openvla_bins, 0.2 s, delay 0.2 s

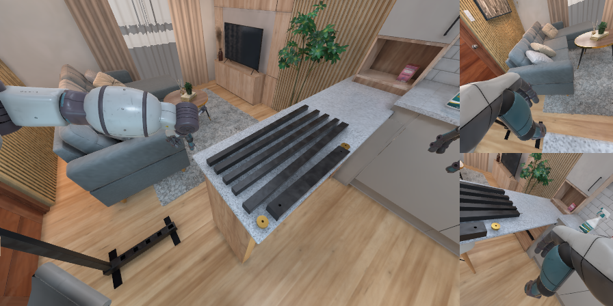R 744 16 530, 0 69 72, 34 -68 65, 75, tips 22 10 153, 30 105 155, 6 106 155. L -220 -38 746, 10 57 81, 91 27 -31, 54, tips 21 -21 154, 30 -95 154, 5 -95 154. Base. Head 20 46. Camera 1392, 0 -69 -72

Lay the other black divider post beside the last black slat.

128 128 128 128 128 128 160 128 128 128 128 128 128 128 128 128 92 154 127 136 106 110 116 128 128 128 128 128 128 128 128 128 128 128 128 128 128
